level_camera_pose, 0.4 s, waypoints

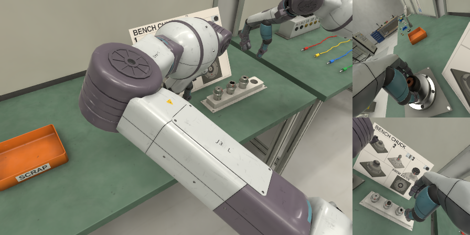R 294 457 843, 0 100 0, -56 0 83, 45, tips 21 25 153, 30 91 155, 6 91 154. L 23 580 661, -1 100 1, 76 0 65, 53, tips 23 -22 153, 31 -97 155, 5 -93 155. Camera 669, 2 69 72, 100 -3 0
R574614461500600500444500583045t500500500i500500500m500500500 L506645415499600501576500565053t500500500i500500500m500500500

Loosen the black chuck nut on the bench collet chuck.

L506645415500600500595500530062t500507500i500496499m500493499
